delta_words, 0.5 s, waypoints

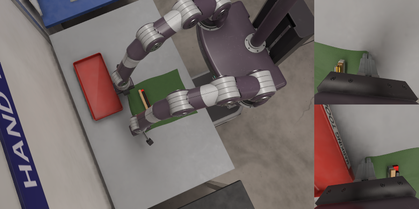R -181 1449 398, -1 100 0, 92 1 39, 3. L -96 1449 192, 1 100 0, -92 1 -40, 2. Base. Camera 1462, -1 98 22, 100 1 0

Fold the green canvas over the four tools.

R down 5 tipaway 0 open 2 L down 5 tipaway 0 close 2 B500500500
